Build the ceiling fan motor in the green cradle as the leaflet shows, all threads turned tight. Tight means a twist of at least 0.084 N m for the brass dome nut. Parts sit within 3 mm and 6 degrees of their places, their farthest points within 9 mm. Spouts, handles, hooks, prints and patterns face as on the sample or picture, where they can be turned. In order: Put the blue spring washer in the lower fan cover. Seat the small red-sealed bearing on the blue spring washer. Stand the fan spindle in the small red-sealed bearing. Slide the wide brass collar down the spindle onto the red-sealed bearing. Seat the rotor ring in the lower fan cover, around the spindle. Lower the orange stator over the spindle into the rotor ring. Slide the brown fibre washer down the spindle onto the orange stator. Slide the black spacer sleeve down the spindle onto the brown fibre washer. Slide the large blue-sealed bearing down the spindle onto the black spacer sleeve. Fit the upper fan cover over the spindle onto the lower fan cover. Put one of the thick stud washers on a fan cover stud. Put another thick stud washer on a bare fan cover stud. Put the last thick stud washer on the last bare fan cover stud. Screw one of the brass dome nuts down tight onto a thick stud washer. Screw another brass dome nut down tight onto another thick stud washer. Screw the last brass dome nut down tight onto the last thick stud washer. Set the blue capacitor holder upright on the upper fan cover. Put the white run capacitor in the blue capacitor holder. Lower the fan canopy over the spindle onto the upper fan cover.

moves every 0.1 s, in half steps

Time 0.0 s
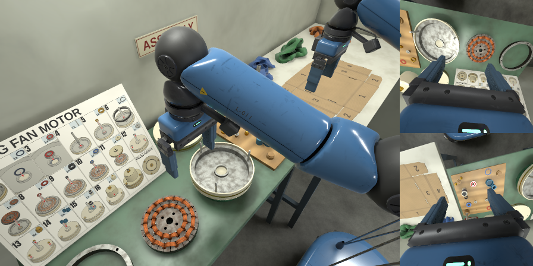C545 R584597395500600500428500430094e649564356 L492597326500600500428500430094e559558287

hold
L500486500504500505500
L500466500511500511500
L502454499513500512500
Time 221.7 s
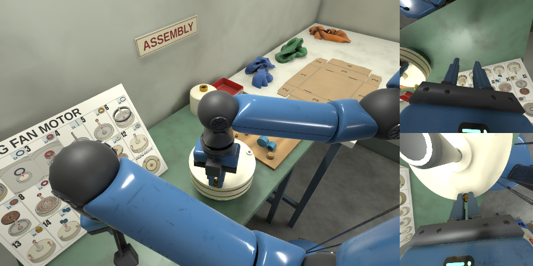C545 R506626331501600500594500465012e585574332 L462613297496599514404500473034e535581261

R499500498500610500500
R497500499500610500500
R497500499500610500500
R497500499501610502500
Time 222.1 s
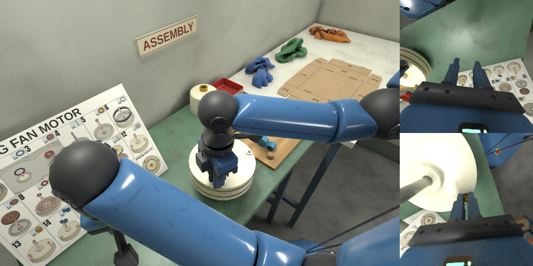C545 R506626331501600500537499407012e585574332 L462613297496599514404500473034e535581261

R497500499501610502500
R498500501500610500500
R498500501500610500500
R498500501500610500500
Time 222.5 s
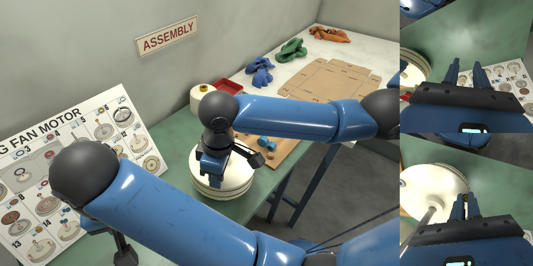C545 R506627331500600500455500411012e585574332 L462613297496599514404500473034e535581261

R498500501500610500500
R498500501500610500500
R498498501500610500500
R498498501500610500500
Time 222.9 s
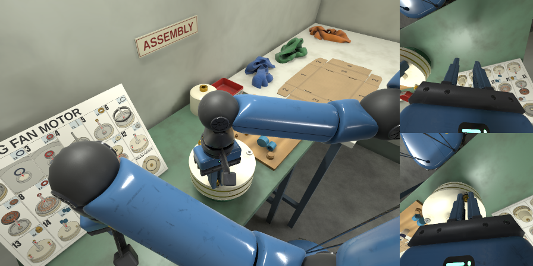C545 R506627330500600499404500473012e585574332 L462613297496599514404500473034e535581261

R498498501500610500500
R498498501502610499500
R498498501502610499500
R498498501500610500500
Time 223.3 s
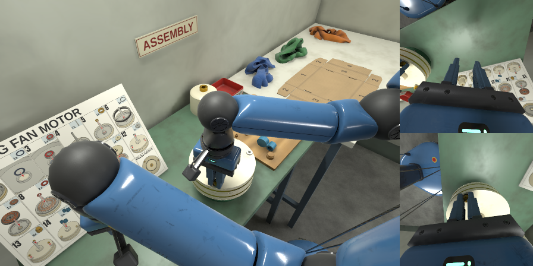C545 R506627330500600500416500554012e585574332 L462613297496599514404500473034e534581261

R500498500500598500500
R500498500500574500500
R500498500500548500500
hold
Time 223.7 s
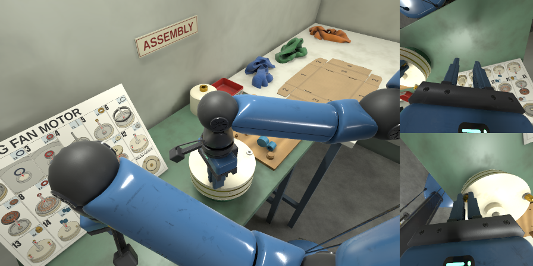C545 R506627331500600500459500591012e585574332 L462613297496599514404500473034e534581261

R500498500500504500500
hold
hold
R500498500500500500510
R500498500500500500509
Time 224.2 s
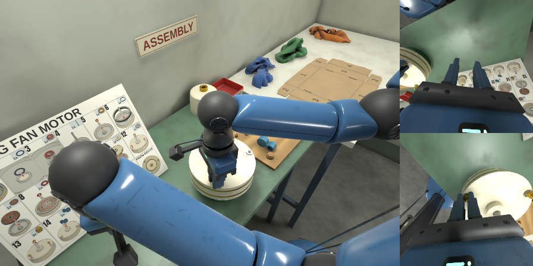C545 R506627331500600500461500592014e585574332 L462613297496599514404500473034e535581261

hold
hold
R500500500500474500500
R500500500500430500500
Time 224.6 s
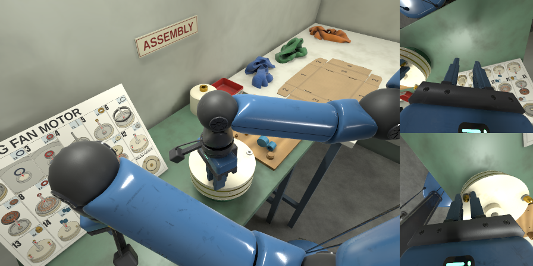C545 R505626331500600500447500585021e585574332 L462613297496599514404500473034e535581261

R502500499500400500500
R502500499500392500500
R500500500500392500500
R500500500500390500500
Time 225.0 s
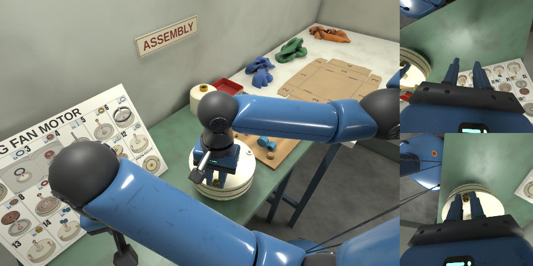C545 R505626331500600500402500520021e585574332 L462613297496599514404500473034e535581261

R500500500500390500500
R500500500500390500500
R500500500500390500500
R502500499500390500500
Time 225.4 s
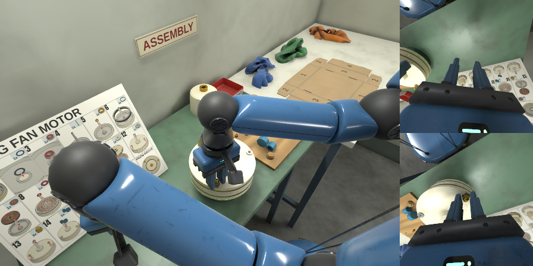C545 R505627331500600500420500440021e585574332 L462613297496599514404500473034e535581261

R502498499500390500500
R500498500500390500500
R500500500500390500500
R500500500500390500500
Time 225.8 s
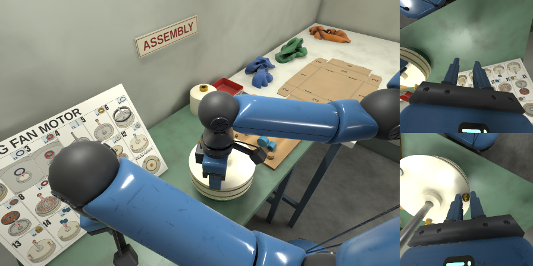C545 R506627330500600500491500400021e585574332 L462613297496599514404500473034e535581261

R500500500500392500500
R501498502500390500500
R500498500500390500500
R500500500500390500500
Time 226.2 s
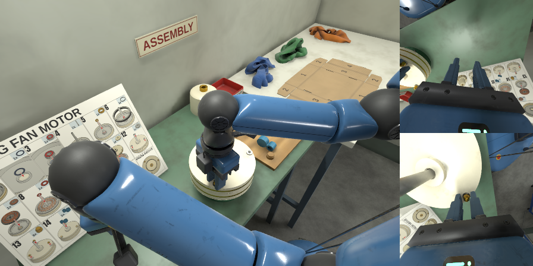C545 R506626331500600500568500427021e585574332 L462613297496599514404500473034e535581261

R500500500500390500500
R500500500500390500500
R500500500500392500500
R500500500500390500500
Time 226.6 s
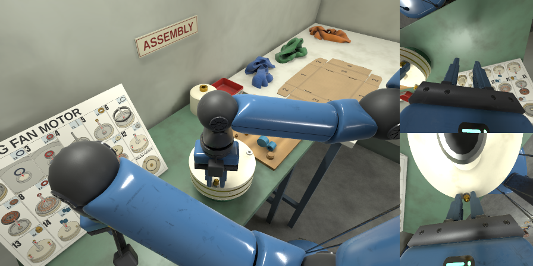C545 R505627331500600499600500501021e585574332 L462613297496599514404500473034e535581261

R500498500501390502500
R502498499501390502500
R502500499500402500500
R500500500500426500500
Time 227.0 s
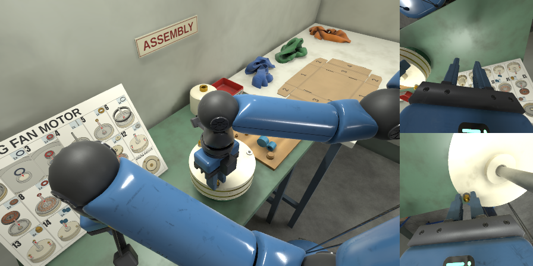C545 R506626331500600500571500570021e585574332 L462613297496599514404500473034e535581261

R500500500500454500500
R500500500500480500500
hold
hold
R500498500500500500479
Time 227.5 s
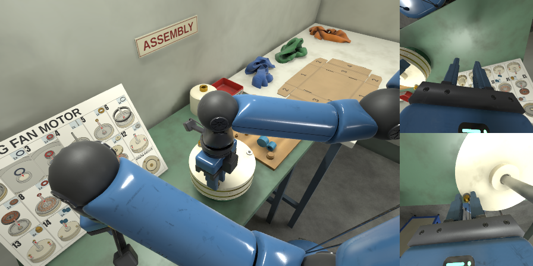C545 R505627331500600500560500580021e585574332 L462613297496599514404500473034e535581261

hold
hold
hold
hold
hold
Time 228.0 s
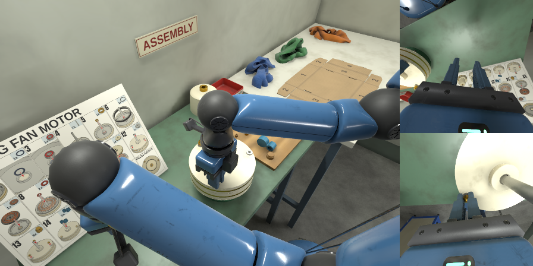C545 R506626331500600500560500580012e585574332 L462613297496599514404500473034e535581261

R500500500500524500500
R500500500500570500500
R500500500500600500500
R499500498500608500500
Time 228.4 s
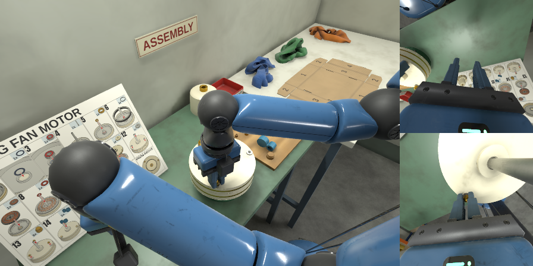C545 R506626331500600500593500536012e585574332 L462613297496599514404500473034e535581261

R499500498500610500500
R499500498500610500500
R499500498500610500500
R499500498500610500500
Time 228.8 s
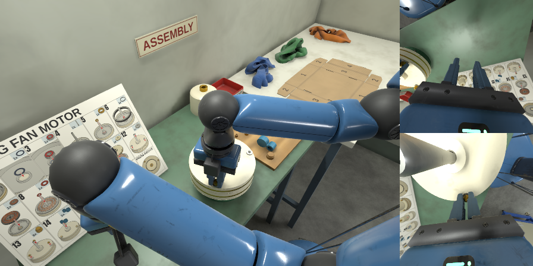C545 R506626331500600500589500455012e585574332 L462613297496599514404500473034e535581261

R499500498500608500500
R497500499500608500500
R497500499500610500500
R497500499500610500500
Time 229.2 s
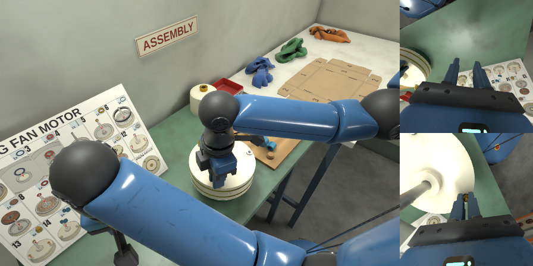C545 R506626331500600500527500404012e585574332 L462613297496599514404500473034e535581261

R497500499500610500500
R497500499500610500500
R498500501500610500500
R498500501500610500500
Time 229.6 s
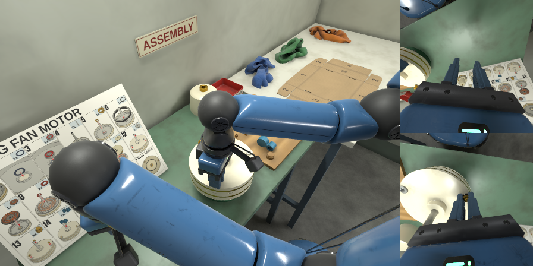C545 R506627330500600500446500416012e585574332 L462613297496599514404500473034e535581261

R498500501500610500500
R498498501500610500500
R498498501500610500500
R498498501500610500500
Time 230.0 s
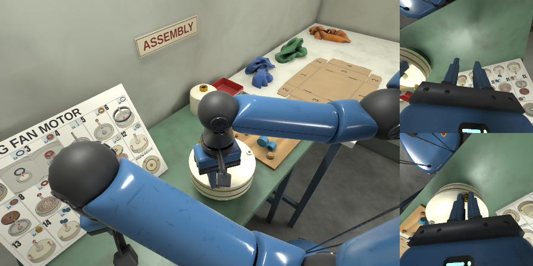C545 R506627330500600500401500484012e585574332 L462613297496599514404500473034e535581261

R498498501500610500500
R498498501500610500500
R498498501500610500500
R498498501500610500500
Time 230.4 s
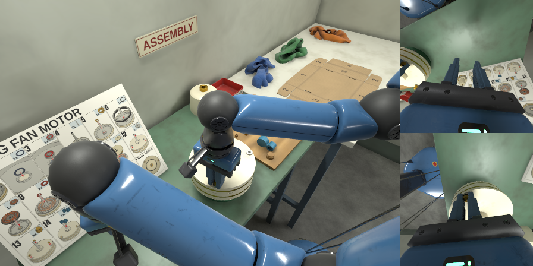C545 R506627330500600499422501562012e585574332 L462613297496599514404500473034e534581261

R501498502502598499500
R500498500502576499500
R500498500500548500500
R500498500500520500500
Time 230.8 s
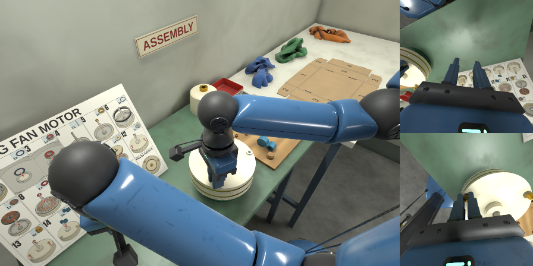C545 R506627331500600500461500592012e585574332 L462613297496599514404500473034e534581261

hold
hold
R500498500500500500510
R500498500500500500509
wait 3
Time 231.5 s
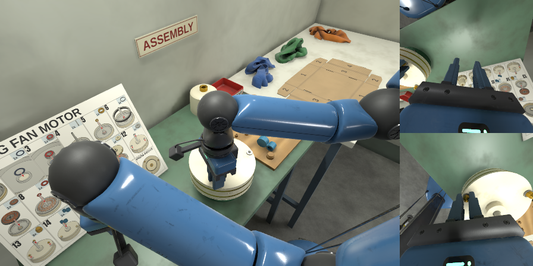C545 R505626331500600500461500592021e585574332 L462613297496599514404500473034e535581261

hold
R502500499500492500500
R502500499500452500500
R500500500500412500500
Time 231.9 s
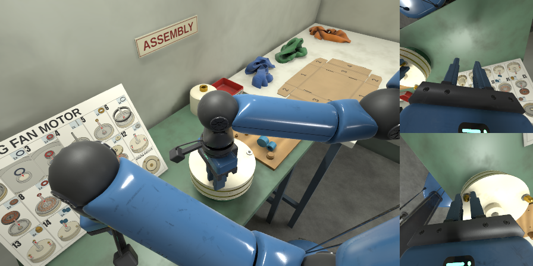C545 R506626330500600500447500585021e585574332 L462613297496599514404500473034e535581261

R500500500500394500500
R500500500500390500500
R500500500500390500500
R500500500500390500500
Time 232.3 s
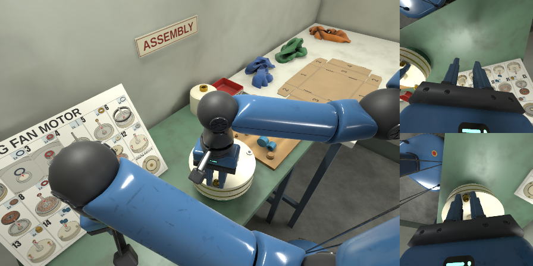C545 R505627331500600500402500519021e585574332 L462613297496599514404500473034e535581261

R500500500500390500500
R502500499500392500500
R502498499500390500500
R501498502500390500500
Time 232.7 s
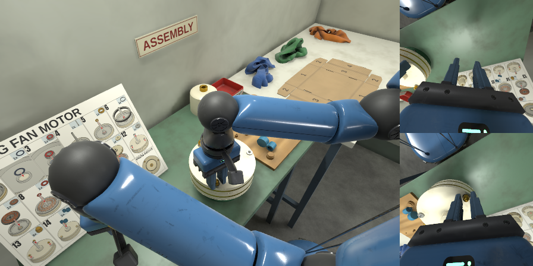C545 R506626330500600500420500440021e585574332 L462613297496599514404500473034e535581261

R501500502500390500500
R500500500500390500500
R500500500500392500500
R500500500500392500500
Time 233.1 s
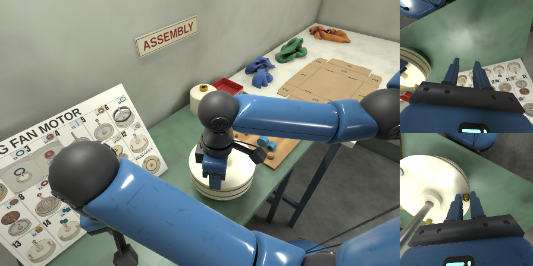C545 R506626331500600500481500402021e585574332 L462613297496599514404500473034e535581261

R500500500500390500500
R500498500500390500500
R500498500500390500500
R500500500500390500500
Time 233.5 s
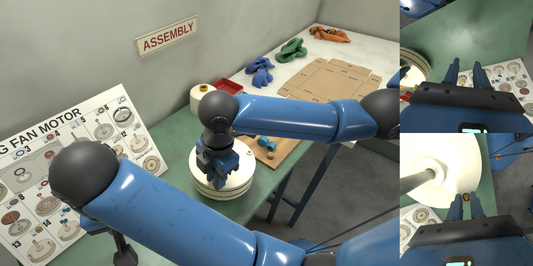C545 R506626331500600500568500427021e585574332 L462613297496599514404500473034e535581261

R500500500500390500500
R500498500500390500500
R502498499500390500500
R502500499500390500500
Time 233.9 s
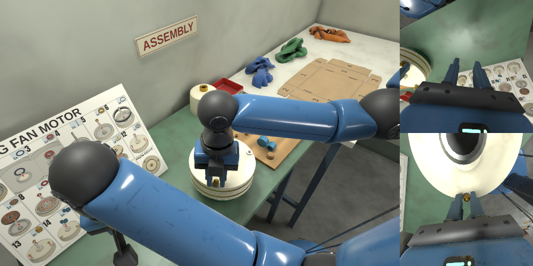C545 R506626331500600500600500502021e585574332 L462613297496599514404500473034e535581261

R500500500500390500500
R500500500500396500500
R500500500501414502500
R500500500500438500500
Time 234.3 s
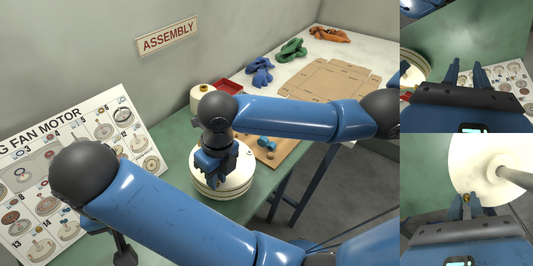C545 R506627331500600500571500570021e585574332 L462613297496599514404500473034e535581261

R500498500500466500500
hold
hold
R500500500500500500479
hold
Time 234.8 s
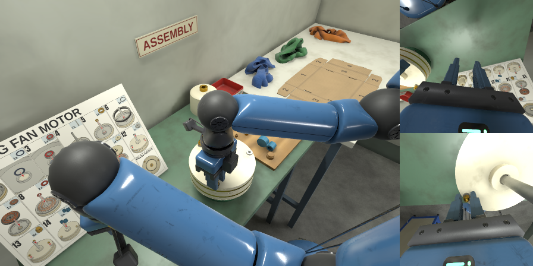C545 R506626331500600500560500580021e585574332 L462613297496599514404500473034e535581261

hold
hold
hold
hold
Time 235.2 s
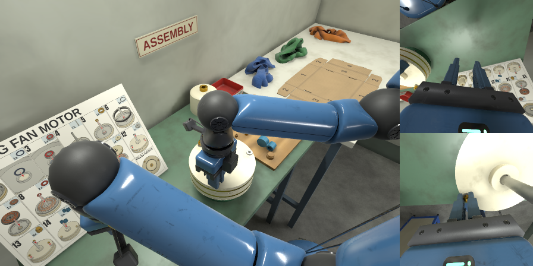C545 R506626331500600500560500580012e585574332 L462613297496599514404500473034e535581261

R500500500500508500500
R500500500500548500500
R500500500500588500500
R499500498500606500500
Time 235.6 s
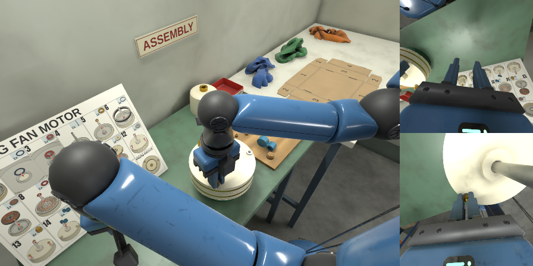C545 R506626331500600500584500555012e585574332 L462613297496599514404500473034e535581261

R499500498500610500500
R499500498500610500500
R499500498500610500500
R499500498500610500500
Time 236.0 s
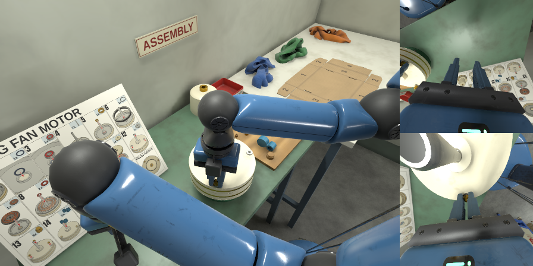C545 R506626331500600500593500464012e585574332 L462613297496599514404500473034e535581261

R499500498500610500500
R497500499500608500500
R497500499500608500500
R497500499500610500500
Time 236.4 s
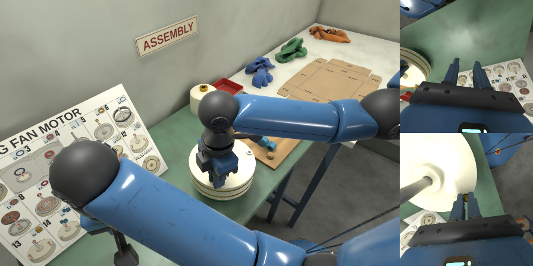C545 R506627331500600500537500407012e585574332 L462613297496599514404500473034e535581261

R497498499500610500500
R497498499500610500500
R497498499500610500500
R498498501501610502500
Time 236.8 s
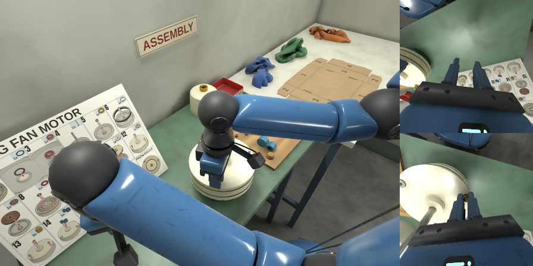C545 R506627330501600500455500411012e585574332 L462613297496599514404500473034e535581261

R498498501501610502500
R498498501500610500500
R498498501500610500500
R498498501500610500500
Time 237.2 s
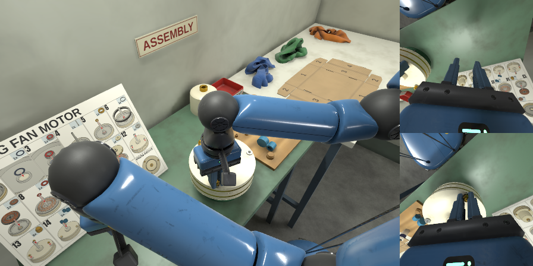C545 R506627330500600499404500474012e585574332 L462613297496599514404500473034e534581261

R498498501500610500500
R498498501502610499500
R499498503502608499500
R499498503500610500500
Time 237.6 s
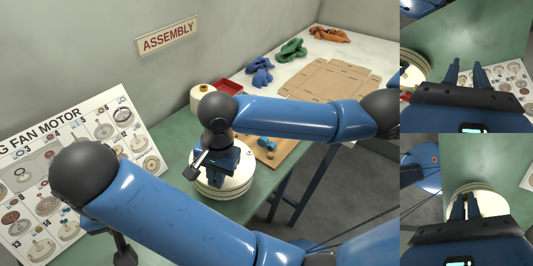C545 R506627330500600500416501554012e585574332 L462613297496599514404500473034e534581261

R501498502500606500500
R501498502500586500500
R500498500500564500500
R500498500502536499500
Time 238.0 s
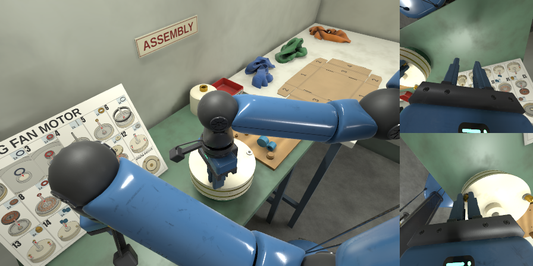C545 R506627331500600499458501591012e585574332 L462613297496599514404500473034e534581261

hold
hold
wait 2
R500498500500502500510
R500498500500502500509
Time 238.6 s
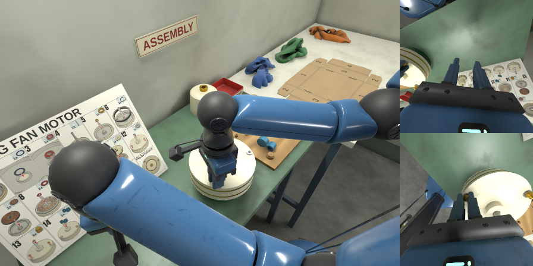C545 R506627331501600500460500592012e585574332 L462613297496599514404500473034e535581261

hold
hold
hold
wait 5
R502502499
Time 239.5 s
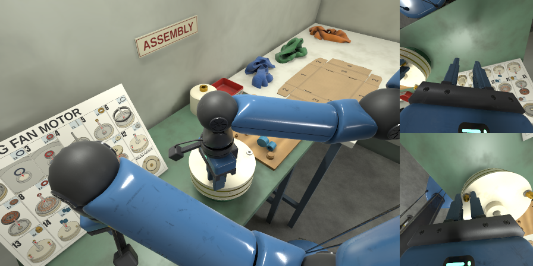C545 R505626331501600500461500592021e585574332 L462613297496599514404500473034e535581261

hold
hold
hold
R500498500500460500500
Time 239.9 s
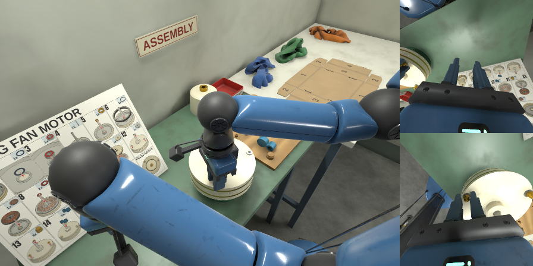C545 R506627330501600500457500590021e585574332 L462613297496599514404500473034e535581261

R500498500498422501500
R500500500498410501500
R501500502501408502500
R501500502501408502500
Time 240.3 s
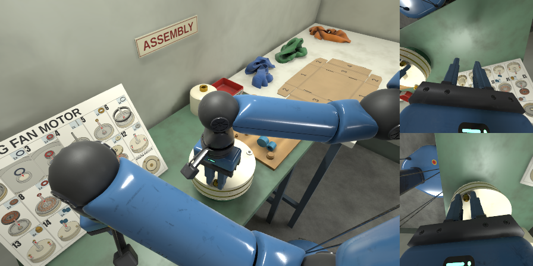C545 R506627331500600500414500550021e585574332 L462613297496599514404500473034e535581261

R500500500500408500500
R500500500500408500500
R500498500500408500500
R500498500500408500500
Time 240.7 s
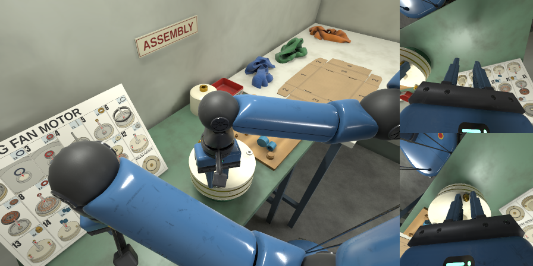C545 R506627331500600500402500482021e586574332 L462613297496599514404500473034e535581261

R500496500500414500500
R502478499500446500500
R504458500500480500504
R516452509503484501500
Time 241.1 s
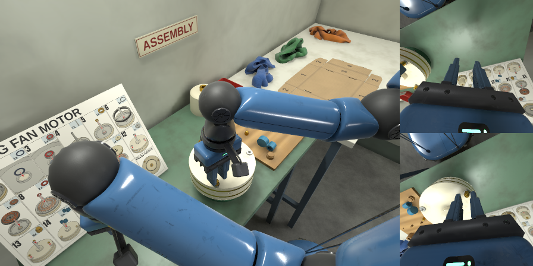C545 R506620331499600500418499442021e585574332 L462613297496599514404500473034e535581261

R529460521504476500500
R538474528503470503500
R542484533503466503500
R546492536503464503500
